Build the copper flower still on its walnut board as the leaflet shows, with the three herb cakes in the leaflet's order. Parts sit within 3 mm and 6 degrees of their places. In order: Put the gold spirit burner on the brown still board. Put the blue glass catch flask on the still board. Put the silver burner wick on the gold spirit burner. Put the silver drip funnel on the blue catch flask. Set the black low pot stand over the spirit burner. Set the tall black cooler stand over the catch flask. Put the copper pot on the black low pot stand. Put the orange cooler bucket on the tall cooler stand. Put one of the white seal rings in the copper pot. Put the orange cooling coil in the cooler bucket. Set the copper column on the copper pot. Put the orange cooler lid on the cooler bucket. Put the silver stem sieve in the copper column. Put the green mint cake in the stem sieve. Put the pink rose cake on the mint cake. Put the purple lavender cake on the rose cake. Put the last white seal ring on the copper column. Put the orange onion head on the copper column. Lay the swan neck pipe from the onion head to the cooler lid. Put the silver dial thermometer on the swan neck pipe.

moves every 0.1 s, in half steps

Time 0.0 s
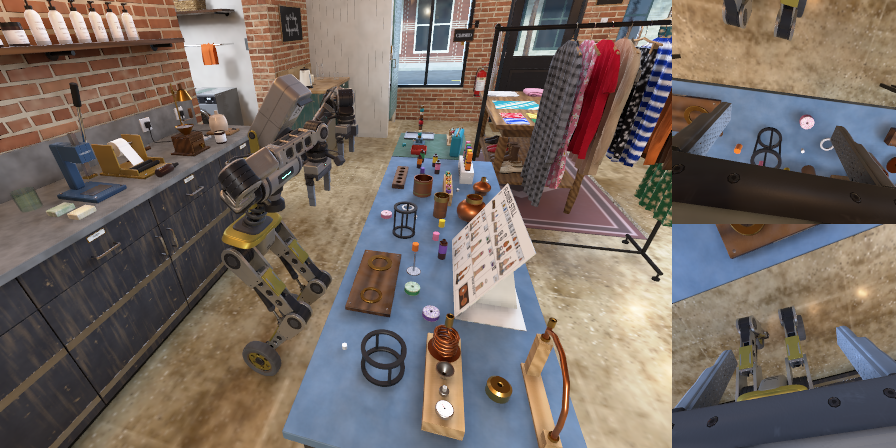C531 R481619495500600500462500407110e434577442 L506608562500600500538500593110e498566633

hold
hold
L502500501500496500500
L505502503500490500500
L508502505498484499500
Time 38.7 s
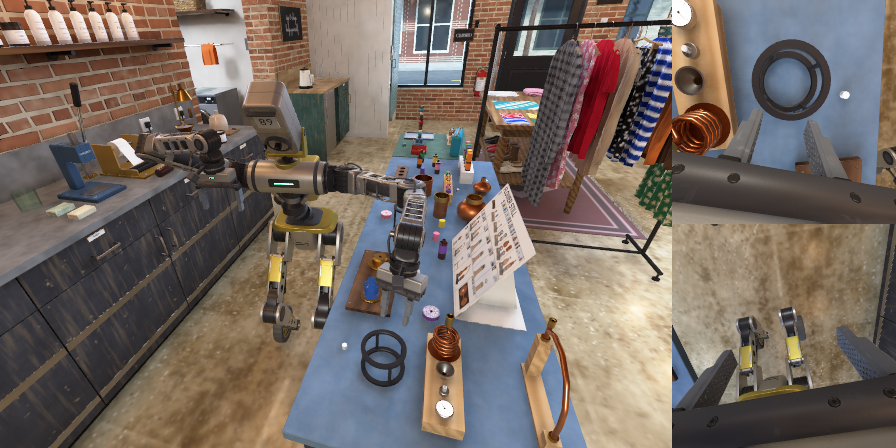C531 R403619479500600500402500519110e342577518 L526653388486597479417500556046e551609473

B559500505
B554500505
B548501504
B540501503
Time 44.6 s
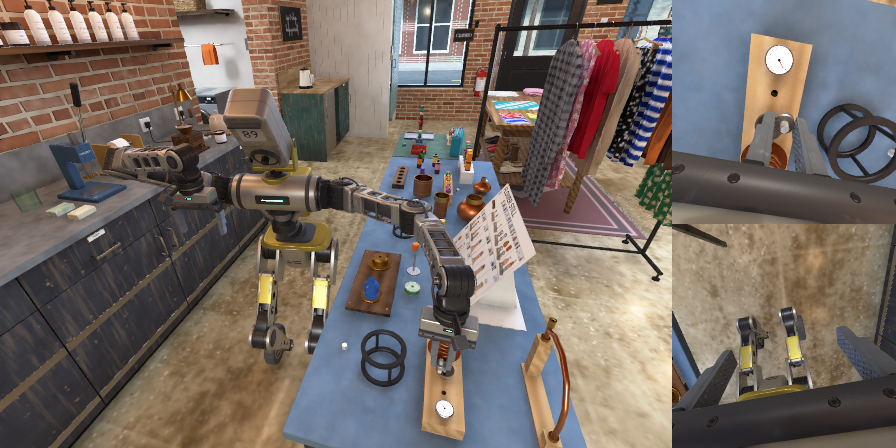C531 R399619448500600500402500518110e337577483 L546658365496599488407500537021e549610444

L457464582502528501500
L456470583502530501500
L461478575502528501500
L467484562502522501500e525496538
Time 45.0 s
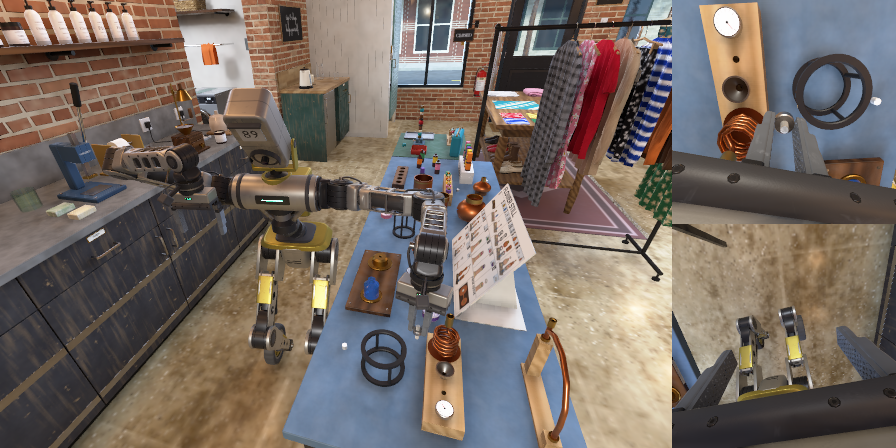C531 R399619448500600500402500518110e337577483 L537651382494599489417501556021e560610457

L476490544503516502500
L483494530502512501500
L491498513
hold
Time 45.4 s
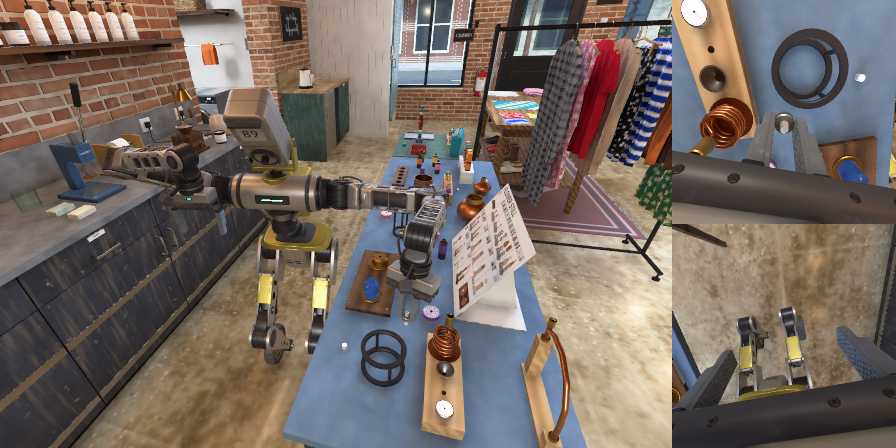C531 R399619448500600500402500518110e337577483 L533650390492599490423500563021e563610461

L500500500
hold
B499500500
B494500499
B485500498
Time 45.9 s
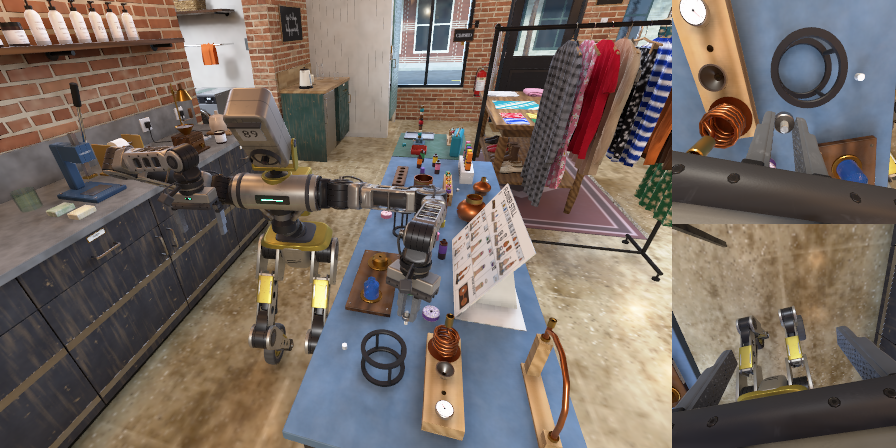C531 R399619449500600500402500518110e337577484 L533650390492599491423500563021e563610462

B474500497
B464500497
B455500496
B447500494
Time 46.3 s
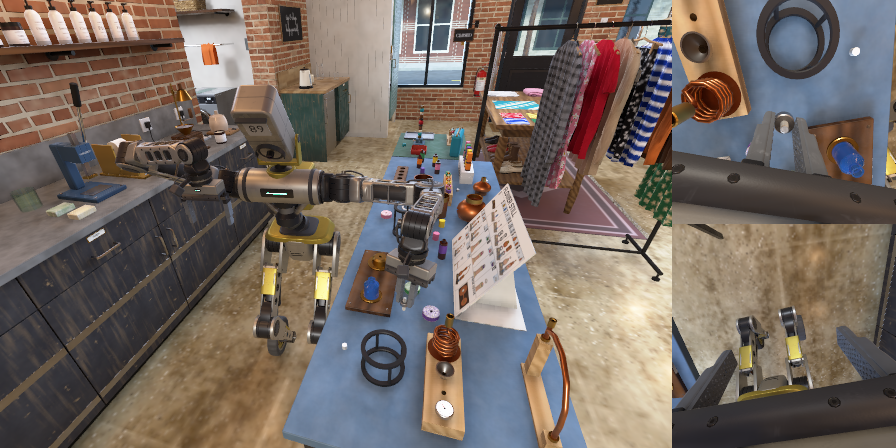C531 R401619464500600500402500519110e339577499 L535650404492599491423500564021e565610475

B441501493
B437501493
B436500493
B436500493
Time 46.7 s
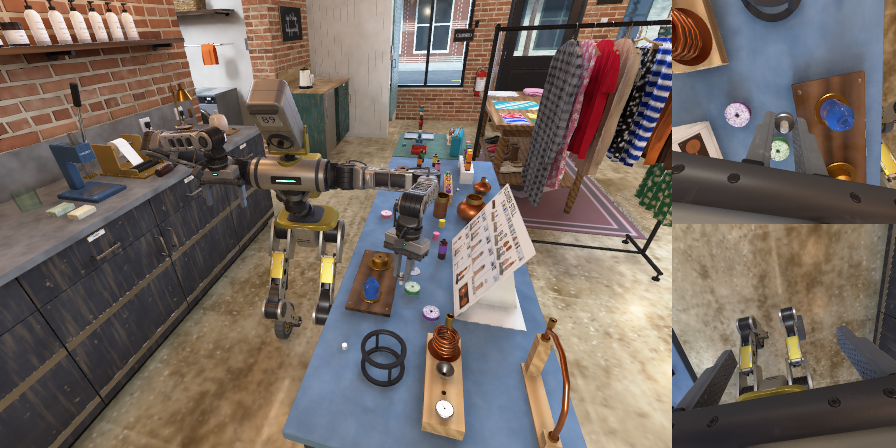C531 R405619493500600500402500521110e344577529 L537650429492599491425500566021e569610500

B438500494
B442500494
B447501494
B455501495
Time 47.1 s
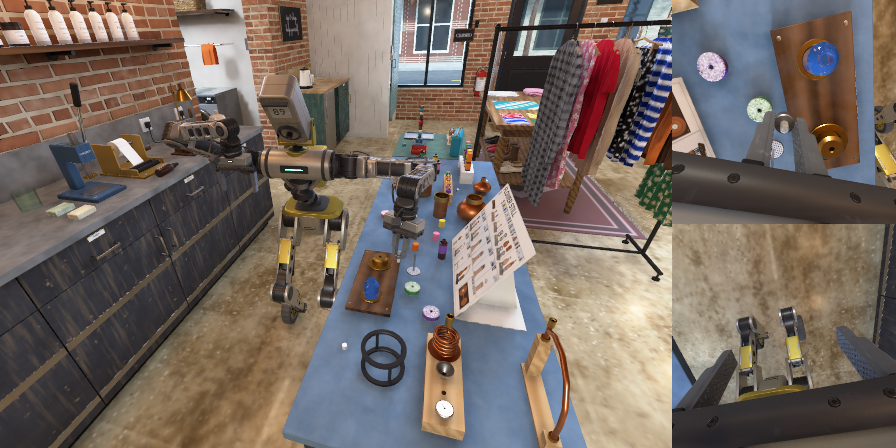C531 R409619519500600500403500523110e349577557 L540649453492599491426500567021e574610523

B464500496
B474500497
B485500498
hold
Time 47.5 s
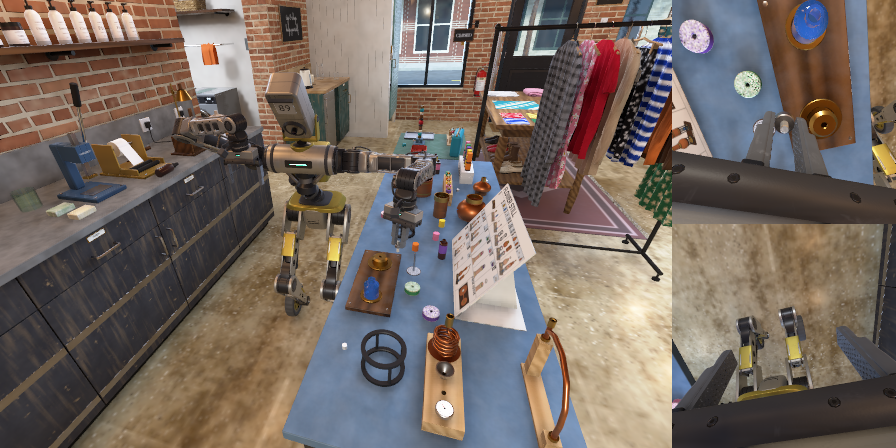C531 R412619532500600500403500524110e352577570 L542649465492599491427500568021e576610534

hold
hold
hold
hold
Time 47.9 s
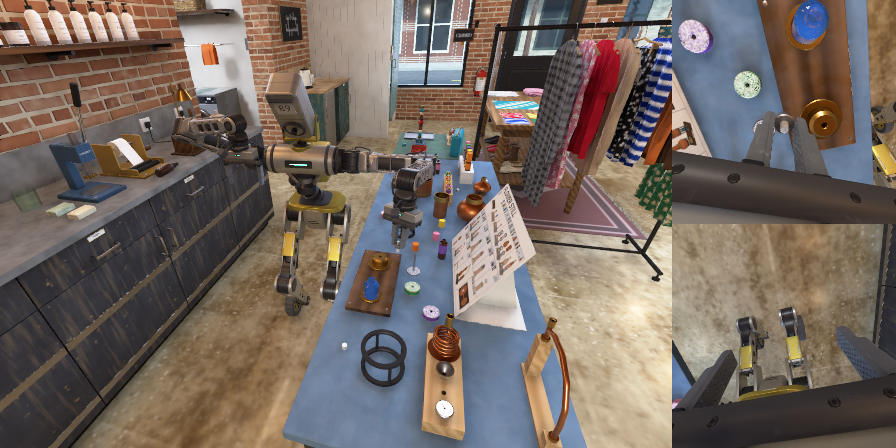C531 R412619531500600500403500524110e352577569 L542650464492599491427500568021e576610534

hold
L495504511500502500500
L492510523
L488518537500504500500
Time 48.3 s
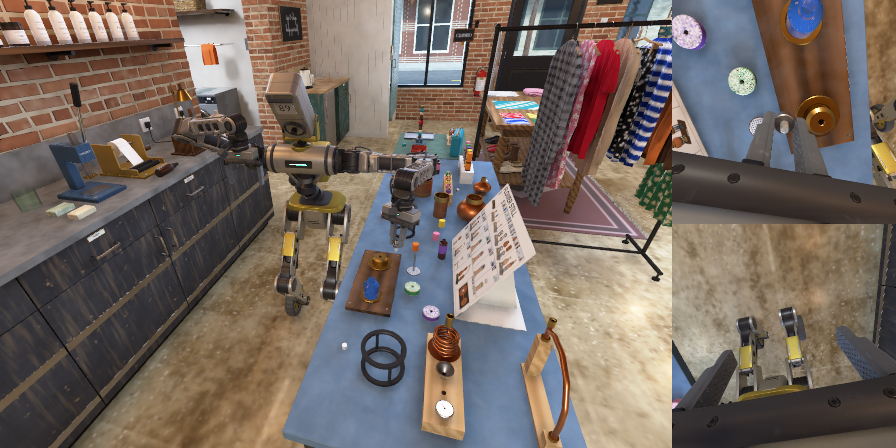C531 R412619532500600500403500524110e352577569 L541651468492599491428500569021e577611535

L482524550500506500500
L477528561500508500500
L477532566502508501500
L479534558502506501500
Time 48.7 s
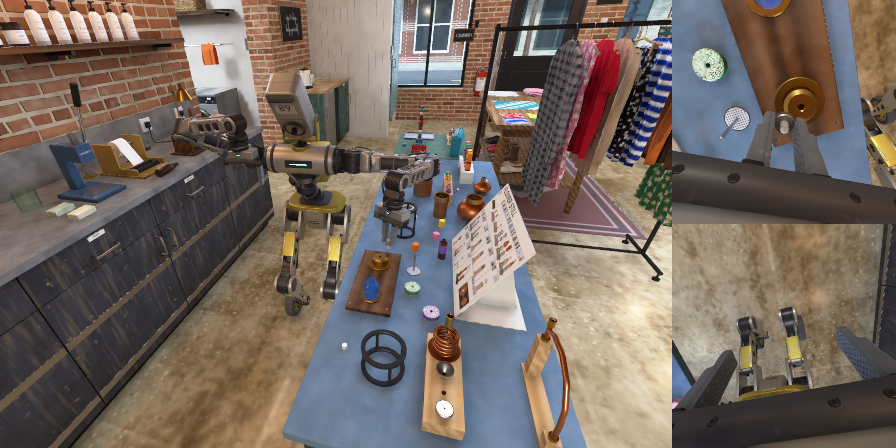C531 R412619532500600500403500524110e352577569 L536658481491599491432501573021e581614543

L484532547502504501500
L490524530502504501500
L495518516
L498510506
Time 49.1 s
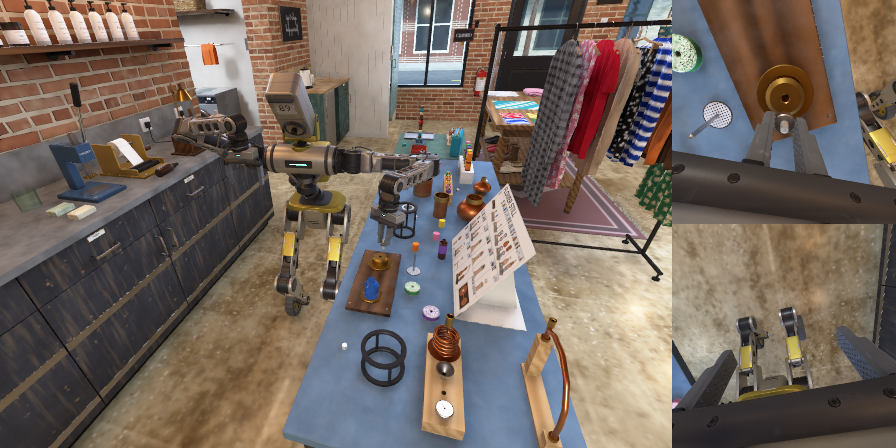C531 R412619532500600500403500524110e352577569 L534663487491599492433500574021e583616548

hold
hold
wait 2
L499500497
hold
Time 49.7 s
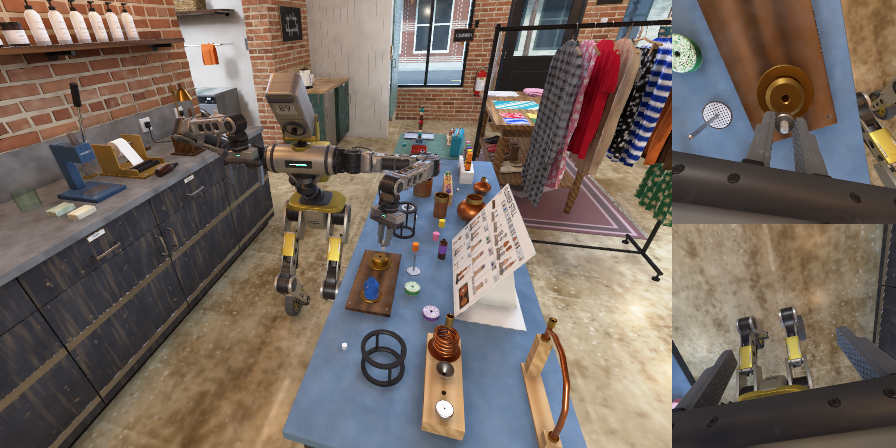C531 R412619532500600500403500524110e352577569 L534663487491599492433500574021e583616548

hold
hold
L491500492497500501500
L484504485
L486514489
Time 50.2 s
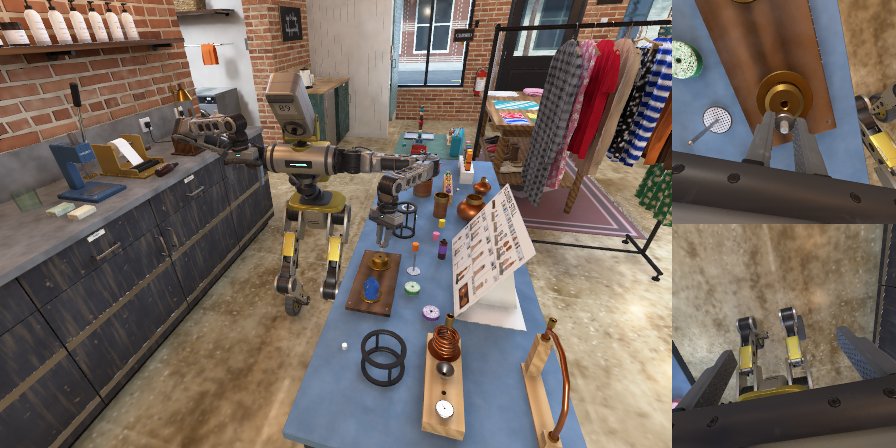C531 R412619532500600500403500524110e352577569 L532663485490599491433500574021e583616546

L492524495
L497524498
L501520498
L500516500
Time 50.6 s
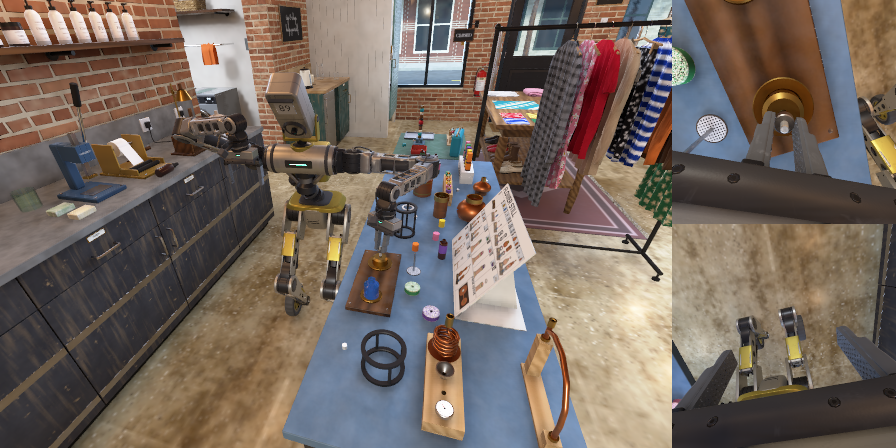C531 R412619532500600500403500524110e352577569 L531668484490599491433500574021e582616545

L500516500
L500516500
L500516500
L500514500
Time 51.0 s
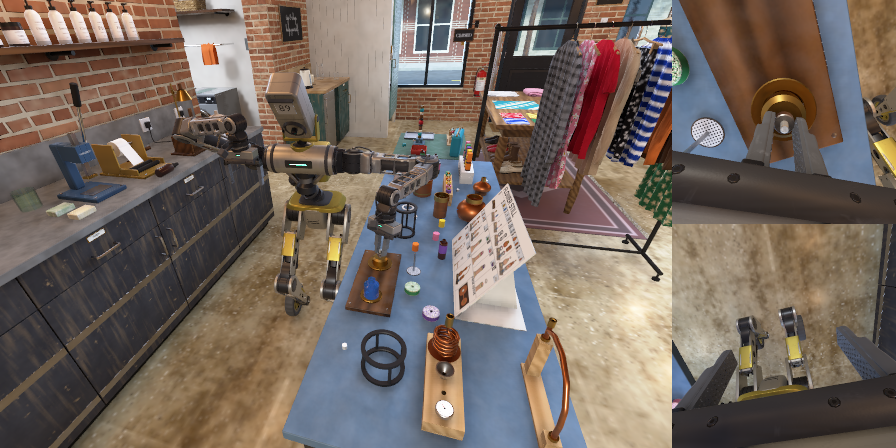C531 R412619532500600500403500524110e352577569 L531672484490599491433500574021e582616545

L500512500
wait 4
L500502500
hold
hold
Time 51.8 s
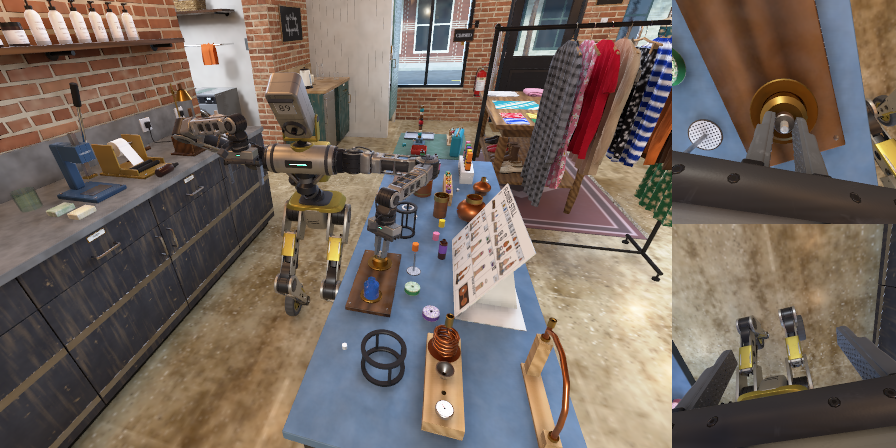C531 R412619532500600500403500524110e352577569 L531673484490599491433500574021e582617545

L500502500500500500517
L500500500
hold
hold
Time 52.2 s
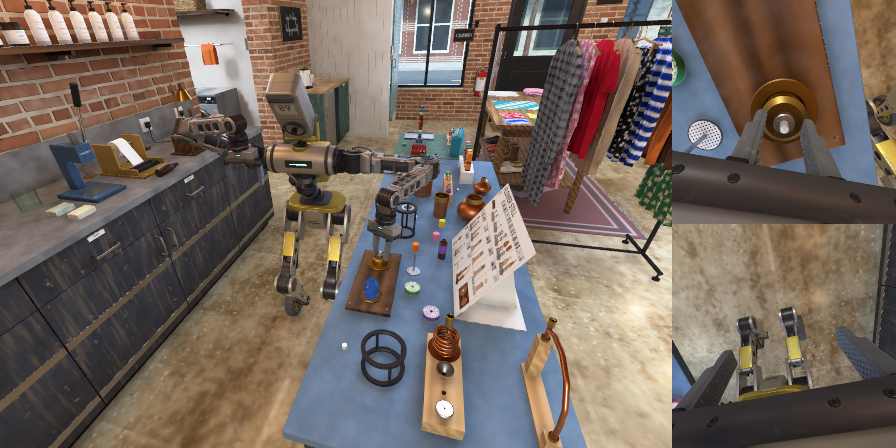C531 R412619532500600500403500524110e352577569 L531673484490599491433500574038e582617545

hold
hold
L500486500
L501472498
L504458493499498502500
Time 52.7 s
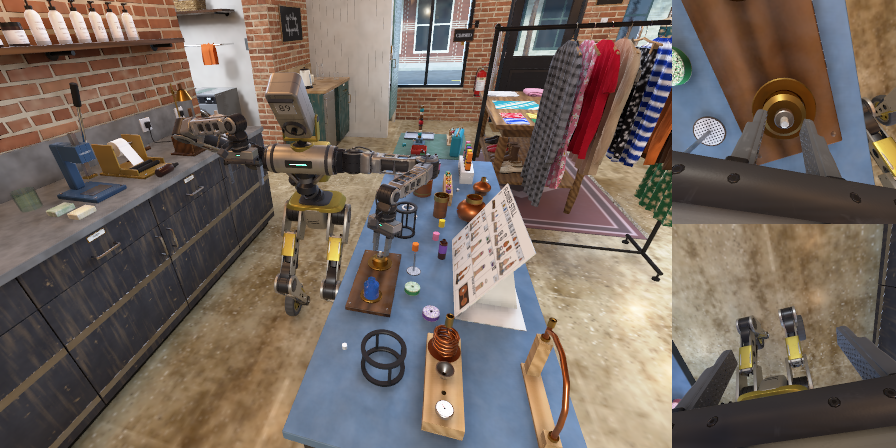C531 R412619532500600500403500524110e352577569 L531669484490599491433500574038e582616545

L511450483500496500500
L526454460501488498500
L537462436501482498528
L543472426501478498500e479484463
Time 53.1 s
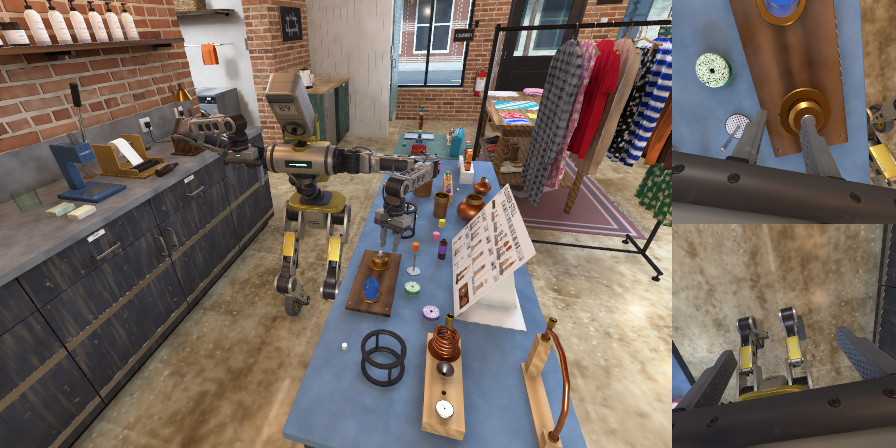C531 R412619532500600500403500524110e352577569 L537659473492599490426500567052e580614541

L545478427501478498500e477482461
L540484435501482498500e476482463
L532490447501484498500e479488470
L524494463498488499500
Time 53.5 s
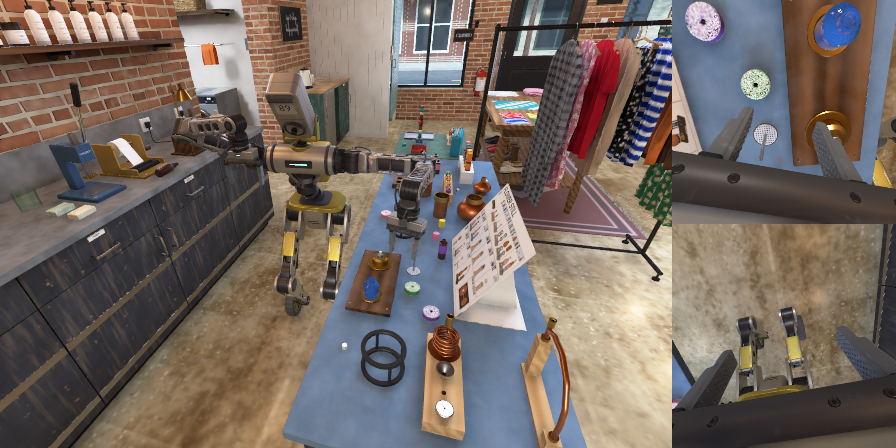C531 R411619532500600500403500524110e352577569 L546656460493599491417500556066e575611533

L514496478498494499500
L507498490
L502500497
hold
hold
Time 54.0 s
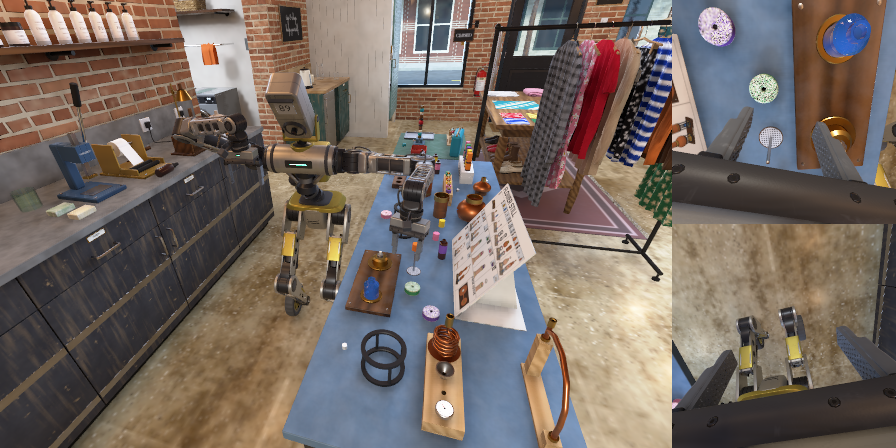C531 R412619532500600500403500524110e352577569 L547656458494599490416500555066e574611531

B503500500
B511500500
B522500500
B534500500
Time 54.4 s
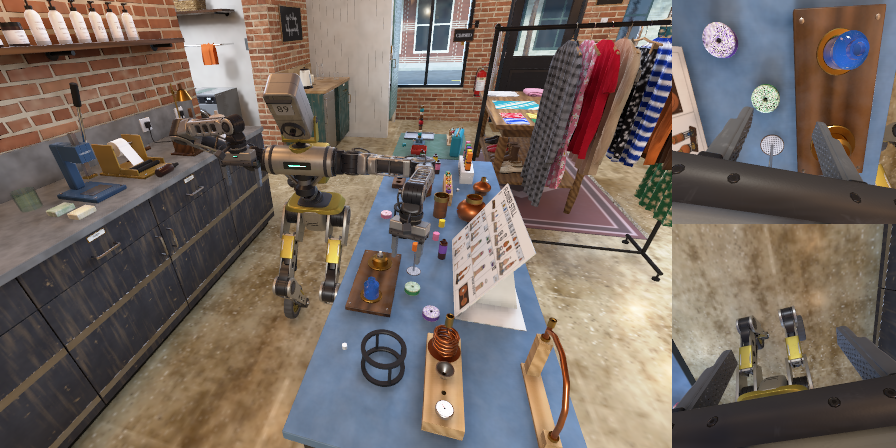C531 R410619525500600500403500524110e350577565 L545656452494599490416501555066e573611527

B543500500
B551500500
B558500500
B562500499
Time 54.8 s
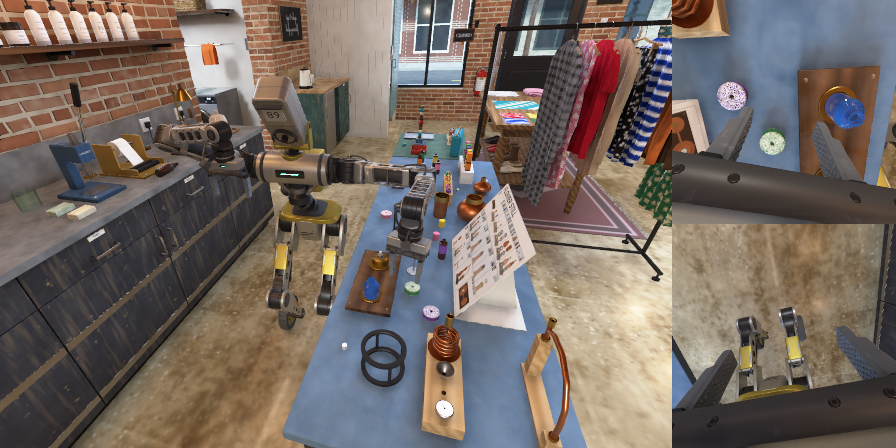C531 R404619502500600500403500524110e345577543 L540656429494599490416501555066e568611505

B564500499
B564500500
B562500500
B558500500
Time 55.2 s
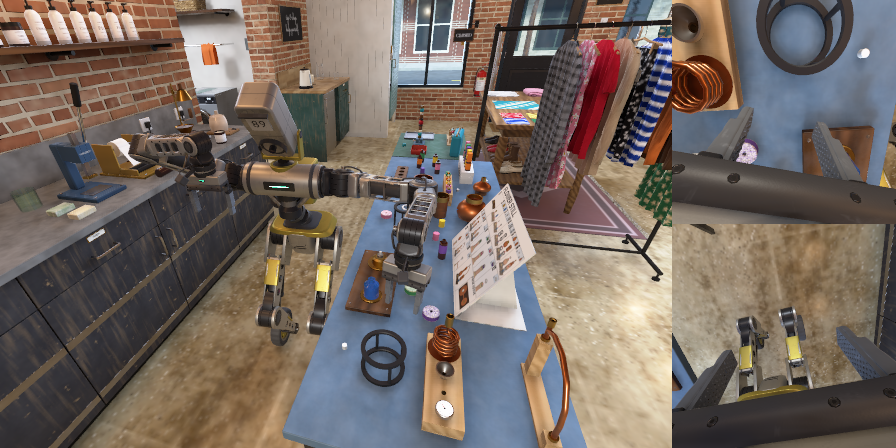C531 R398619475500600500403500524110e338577516 L533656401494599490416500555066e561611478

B552500500
B544500500
B535500500
B525500500
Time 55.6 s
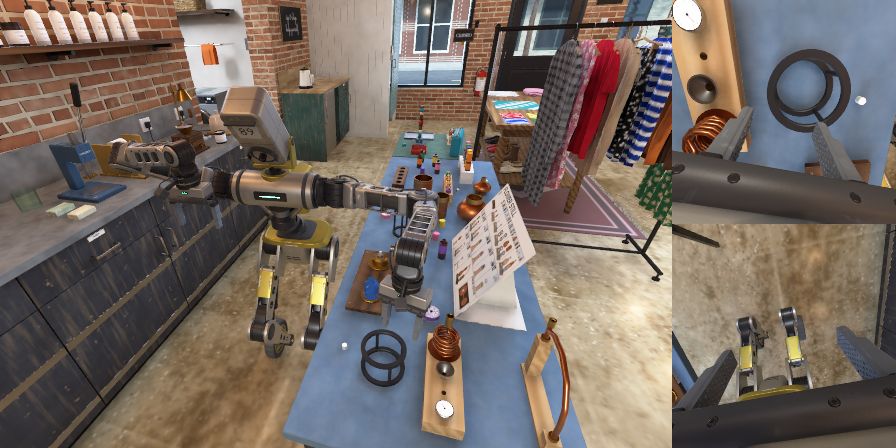C531 R393619457500600500403500524110e334577496 L528656383494599490416500555066e556611458

B514500500
hold
hold
hold
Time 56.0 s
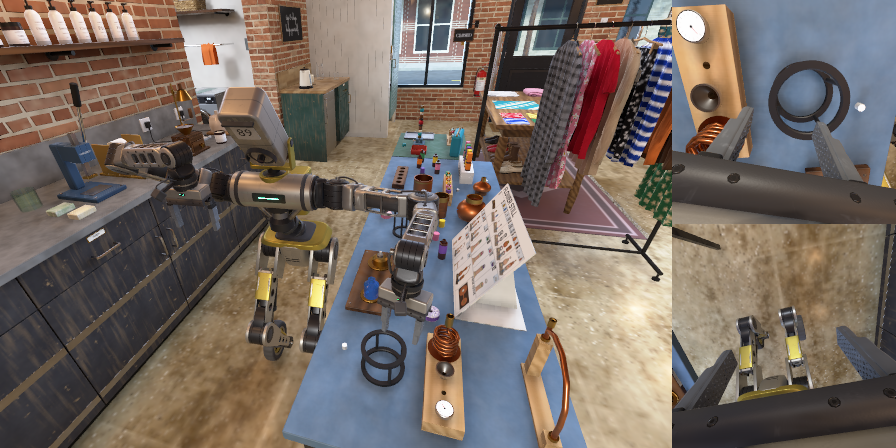C531 R393619455500600500403500524110e333577493 L528656382494599490416501555066e555611454

hold
hold
hold
L512496493500496500500
L526492486502490501500
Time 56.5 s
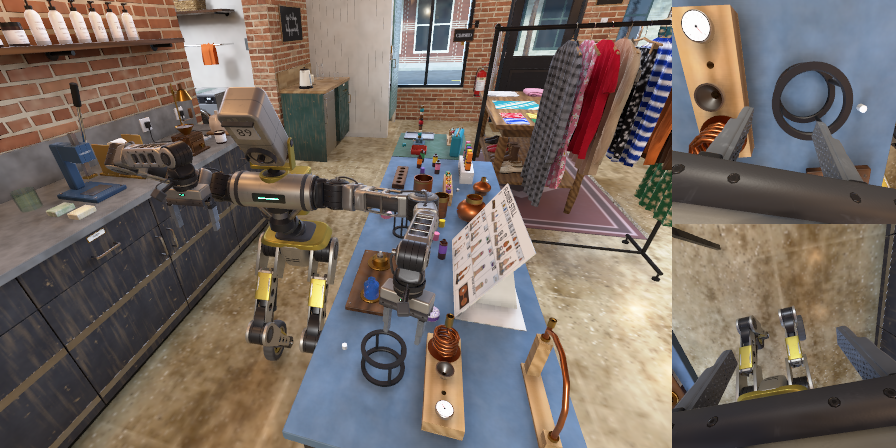C531 R393619455500600500403500524110e333577493 L530655381494599490415500553066e555611454

L543488478503482499500
L556484472503478499500
L569484466501474498500
L577488462501470498500
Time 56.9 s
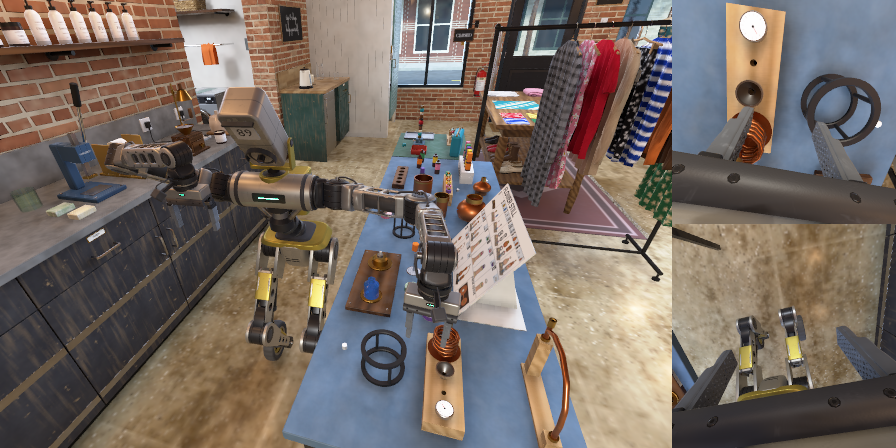C531 R393619455500600500403500524110e333577493 L543652374496600491407500537066e552609451

L571500465504472498500
L556512472504478498500
L535520482501486498500
L515520491
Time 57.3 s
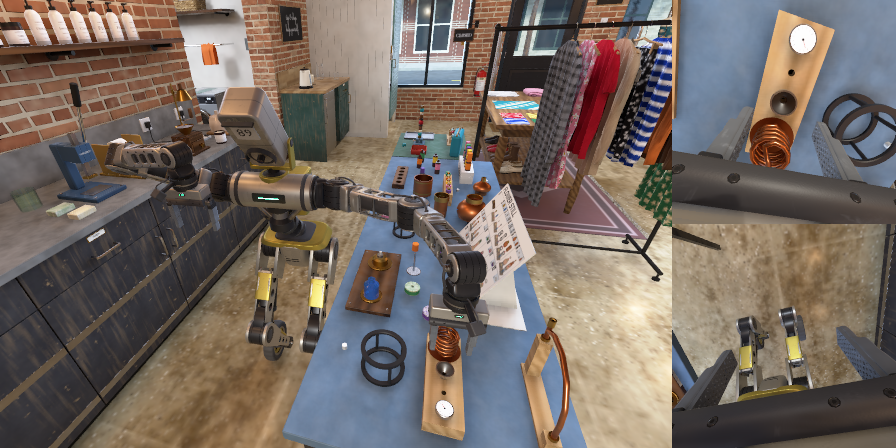C531 R393619455500600500403500524110e333577493 L554655369498600493403499523066e546609444

L504512498
hold
hold
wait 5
L501508503
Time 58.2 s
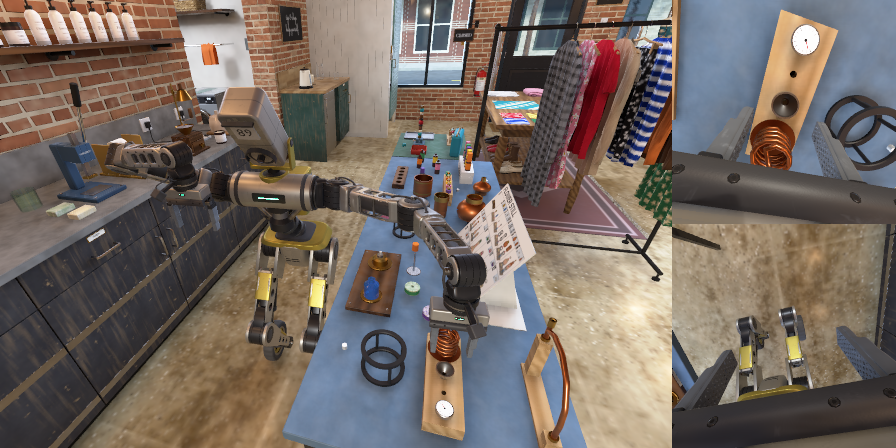C531 R393619455500600500403500524110e333577493 L554656369498600492403500523066e546609444

L500520504
L498534503500498500500
L496542502
L499548502
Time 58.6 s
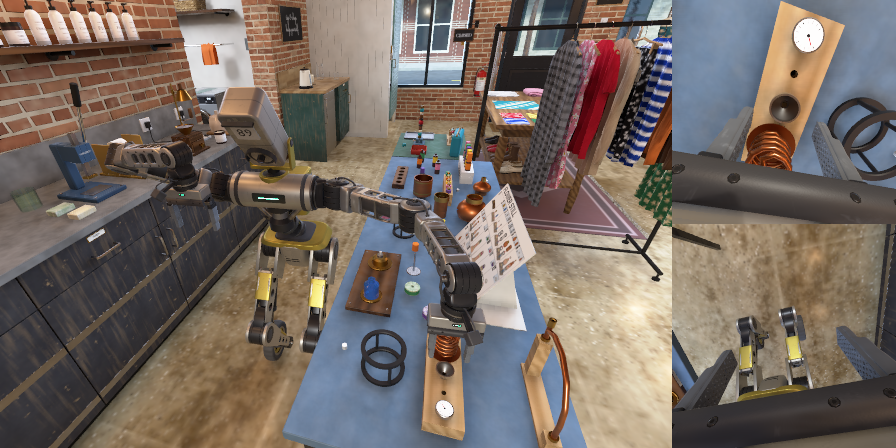C531 R393619455500600500403500524110e333577493 L553662369498600492402500522066e548612445

L497550501
L498544499
L499534497
L499524497
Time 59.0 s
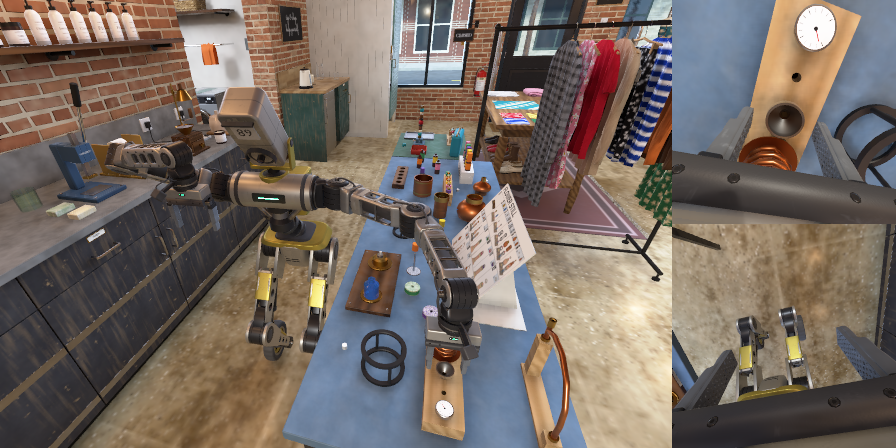C531 R393619455500600500403500524110e333577493 L553672369498600492402500522066e548615445

L498516499
L500508500
hold
hold
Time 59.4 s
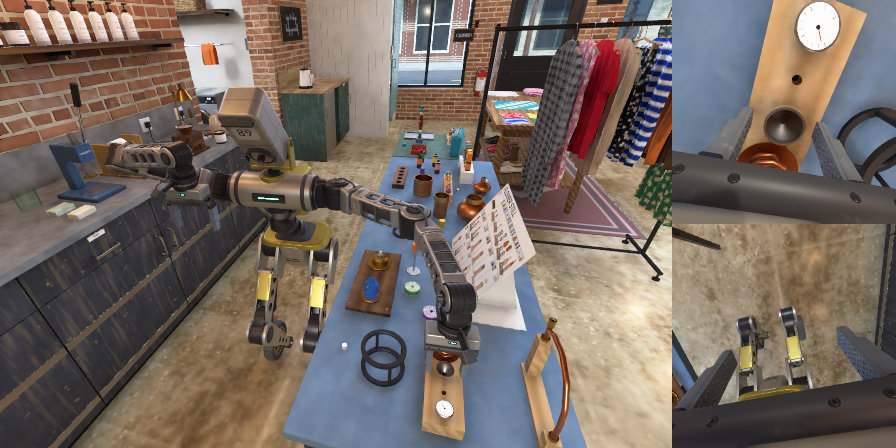C531 R393619455500600500403500524110e333577493 L553674369498600492402500522066e548616445

L500500500500500500460
L500500500500500500460
L500500500500500500460
L500500500500500500490
L500500500500500500490
L500500500500500500490
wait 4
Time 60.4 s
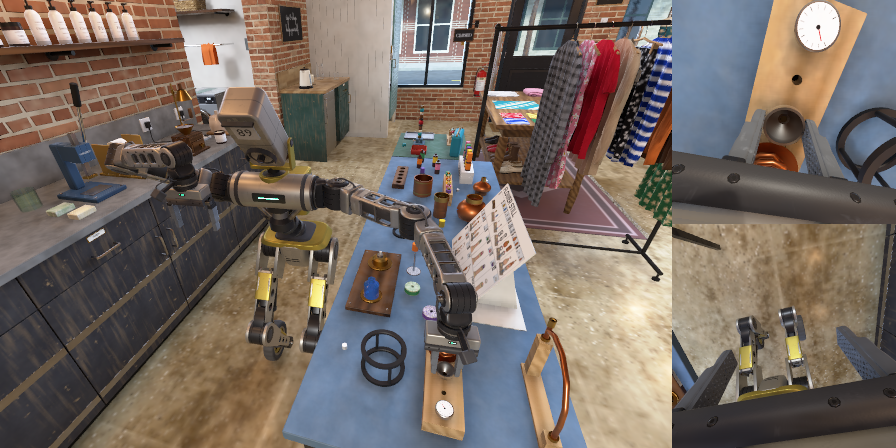C531 R393619455500600500403500524110e333577493 L553674369498600492402500522041e548616445

L500486500
L500470500
L500458500
L500450500
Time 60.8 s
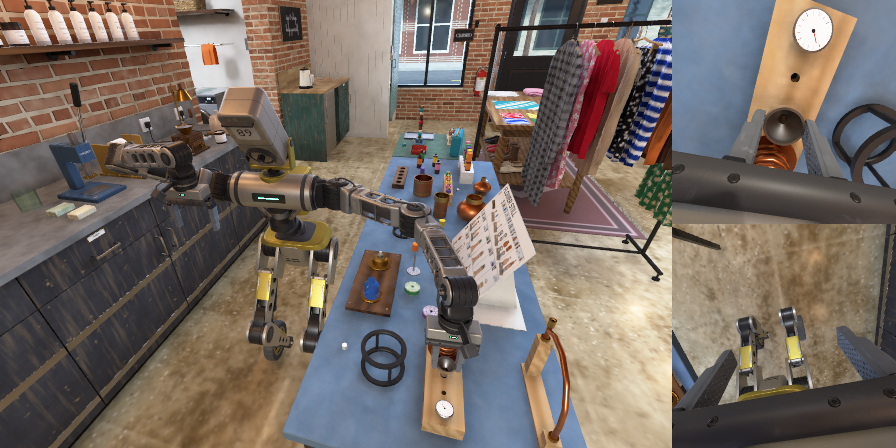C531 R393619455500600500403500524110e333577493 L553669369498600492402500522041e548614445

L497440501
L494432506500502500500
L485424516500506500500e507466512
L474420529500508500500
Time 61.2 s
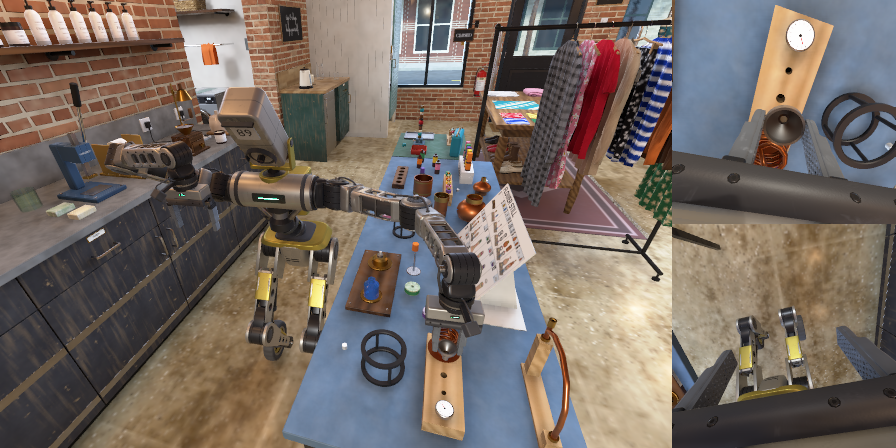C531 R393619455500600500403500524110e333577493 L551654371498600492403500524041e549609447

L457430544500512500500
L444448557502518501500
L438470567502520501500
L432488573502522501500
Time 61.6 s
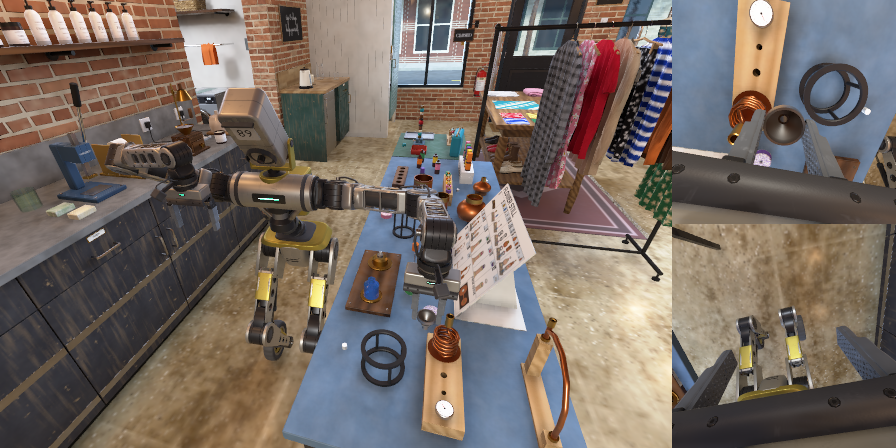C531 R393619455500600500403500524110e333577493 L540642382497600492407500536041e555607455

L429504573502522501500
L430514571502522501500
L433520571502522501500
L435524567502520501500
